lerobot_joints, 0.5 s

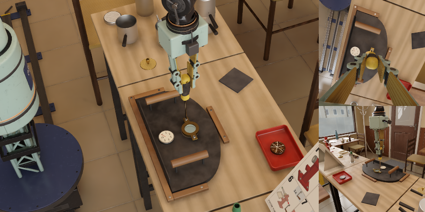R joints 39 34 103 0 43 -139, 617 -470 217, 0 0 -100, 98 18 0, 31. Torso joints 162. Camera 283 -1513 1411, 15 63 -76, 95 -30 -6
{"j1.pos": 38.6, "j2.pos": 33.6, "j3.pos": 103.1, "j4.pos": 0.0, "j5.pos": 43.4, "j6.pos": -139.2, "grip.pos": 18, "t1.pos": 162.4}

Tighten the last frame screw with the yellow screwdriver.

{"j1.pos": 38.7, "j2.pos": 34.0, "j3.pos": 103.3, "j4.pos": 0.1, "j5.pos": 43.0, "j6.pos": -120.3, "grip.pos": 12, "t1.pos": 162.4}
